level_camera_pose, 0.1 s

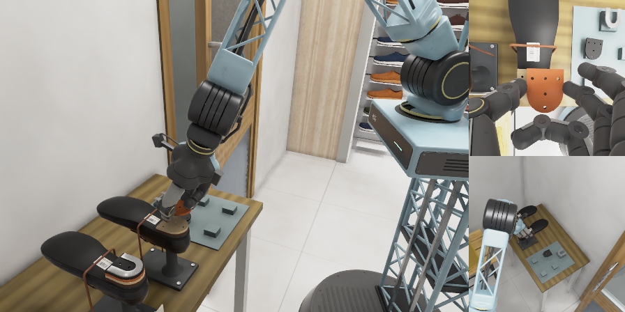R -118 451 646, -32 92 23, 43 -7 90, 48, tips 0 -39 176, 30 51 178, 0 32 179, -30 -25 119. Camera 648, 1 45 89, 100 -3 0
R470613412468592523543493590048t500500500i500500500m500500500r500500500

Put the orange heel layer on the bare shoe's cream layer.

R469616407467592523544493590033t500509498m500485496
